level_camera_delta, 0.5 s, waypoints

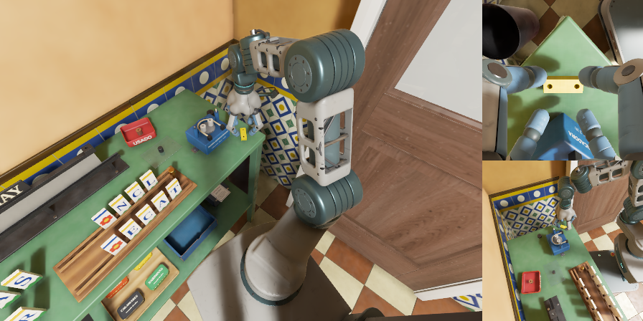R 8 590 576, 0 100 0, -64 0 -76, 55, tips 0 -37 158, 37 0 157, 0 37 157, -37 0 157. Base. Camera 636, 0 81 59, 100 0 0

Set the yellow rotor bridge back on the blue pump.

R499524498500501500501t500500500i500500500m500500500r500500500 B500500500
